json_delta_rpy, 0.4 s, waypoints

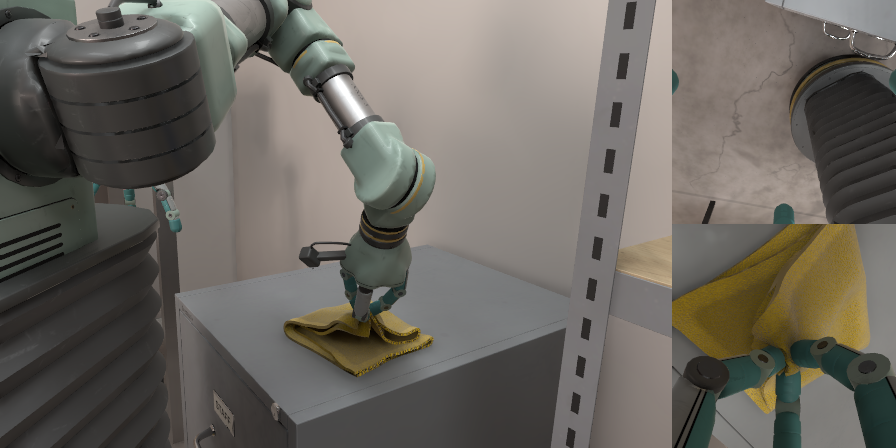R 416 -328 70, 42 19 -89, 91 -14 40, 4, tips 0 -6 146, 11 7 146, -8 8 145. L 475 76 159, 0 0 -100, 0 -100 0, 142, tips 0 82 147, 71 -41 147, -71 -41 147. Camera -316 -441 394, 94 20 -26, 21 -98 1

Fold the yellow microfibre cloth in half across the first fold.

{"right": {"position": {"x": -8.4, "y": -6.4, "z": -1.2}, "rotation": {"roll": 2.0, "pitch": 1.5, "yaw": -0.4}, "grip": 0.28, "thumb": {"thumb_x": 0.0, "thumb_y": 30.7, "thumb_z": -23.7}, "index": {"index_x": -37.1, "index_y": -21.5, "index_z": -36.1}, "middle": {"middle_x": 34.3, "middle_y": -23.4, "middle_z": -34.7}}, "left": {"position": {"x": 0.0, "y": 0.0, "z": 0.2}, "rotation": {"roll": 0.0, "pitch": -0.1, "yaw": 0.0}}}
